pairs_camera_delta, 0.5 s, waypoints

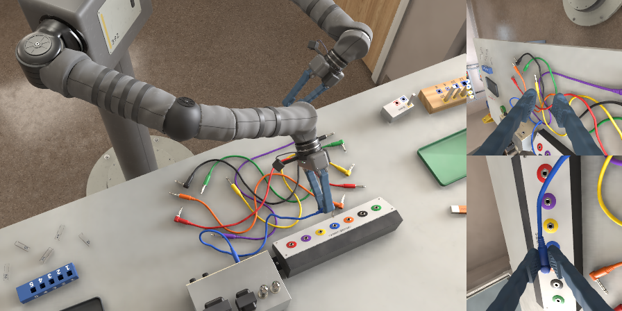R 251 138 1410, 31 92 24, -32 -14 94, 11. L 170 -146 1499, -64 66 41, 69 26 67, 24. Camera 1411, 1 -49 -87

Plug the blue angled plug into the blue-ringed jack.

R: position x=+1 y=+3 z=+1 rotation rx=-0.2 ry=-0.6 rz=-0.5 grip=-11 | L: position x=+0 y=+0 z=+0
